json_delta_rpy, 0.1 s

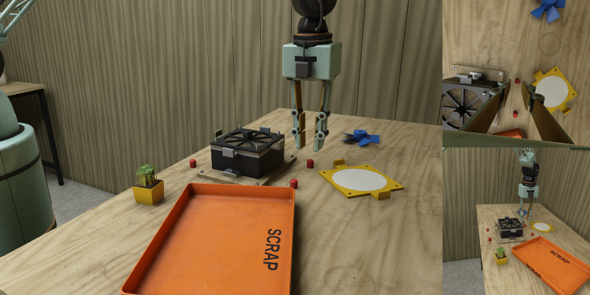R 505 -668 76, 0 0 -100, 0 -100 0, 33. Base. Camera -371 -1000 408, 77 53 -35, 55 -83 -5

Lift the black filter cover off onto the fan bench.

{"arm": {"position": {"x": -7.1, "y": 11.6, "z": 17.0}, "rotation": {"roll": -0.2, "pitch": -0.1, "yaw": 0.0}, "grip": 0.23}}
